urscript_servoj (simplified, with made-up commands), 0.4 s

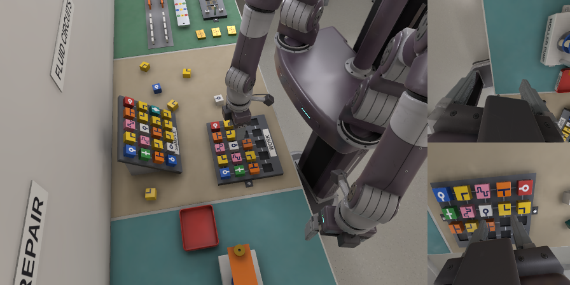R joints -33 19 31 110 1 19 37, 329 -9 78, 0 1 -100, -8 -100 -1, 50. L joints 46 12 13 125 0 31 19, 265 401 167, -1 -1 -100, 91 -42 0, 94. Torso joints 750. Base. Camera 572 498 868, -17 -52 -84, -94 34 -2
right: servoj([-0.5821, 0.3394, 0.5463, 1.9126, 0.0147, 0.3365, 0.6440])
right: rq_move(120)
left: servoj([0.8007, 0.2017, 0.2269, 2.1795, 0.0076, 0.5461, 0.3251])
left: rq_move(0)
set_torso([0.750])
set_base([0.000, 0.000, 0.0000])

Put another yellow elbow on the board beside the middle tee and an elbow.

right: servoj([-0.2706, 0.3889, 0.5224, 1.8408, 0.0168, 0.3858, 0.0900])
set_base([0.000, 0.000, -0.0001])
